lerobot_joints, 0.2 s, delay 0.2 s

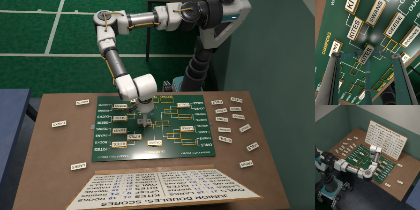R joints 73 93 -69 105 -90 87 22, 416 -495 854, 1 0 -100, -98 18 -1, 25, tips 0 -22 199, 14 11 198, -14 11 198. Torso joints 271. Base. Camera 825 -595 1743, -47 18 -87, 24 97 8
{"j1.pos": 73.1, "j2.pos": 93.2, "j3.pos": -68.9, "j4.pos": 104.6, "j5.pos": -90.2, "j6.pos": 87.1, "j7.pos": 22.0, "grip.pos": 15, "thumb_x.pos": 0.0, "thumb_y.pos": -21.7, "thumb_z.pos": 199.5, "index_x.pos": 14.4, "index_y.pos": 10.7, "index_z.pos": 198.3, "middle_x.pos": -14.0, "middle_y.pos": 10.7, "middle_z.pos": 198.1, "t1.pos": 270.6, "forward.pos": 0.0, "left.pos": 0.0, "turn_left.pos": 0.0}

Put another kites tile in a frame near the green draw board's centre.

{"j1.pos": 72.7, "j2.pos": 93.6, "j3.pos": -69.2, "j4.pos": 104.9, "j5.pos": -90.5, "j6.pos": 86.0, "j7.pos": 21.9, "grip.pos": 6, "thumb_x.pos": 0.0, "thumb_y.pos": -13.5, "thumb_z.pos": 197.4, "index_x.pos": 11.4, "index_y.pos": 6.8, "index_z.pos": 197.3, "middle_x.pos": -11.0, "middle_y.pos": 6.7, "middle_z.pos": 197.1, "t1.pos": 270.6, "forward.pos": -0.2, "left.pos": 0.2, "turn_left.pos": 0.0}
